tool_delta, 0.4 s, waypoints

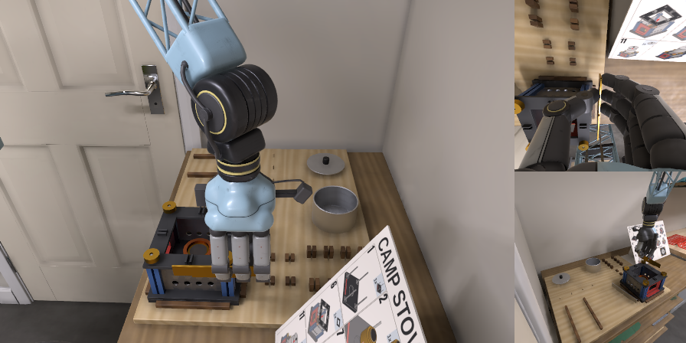R -30 489 426, 1 100 -8, -5 -7 -100, 0, tips 0 -12 175, 30 9 177, 0 9 177, -30 9 177. Base. Camera 634, -1 58 81, 100 2 0

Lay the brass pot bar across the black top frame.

R474466458499504454500t500517492i500492497m500491496r500491496 B500500500
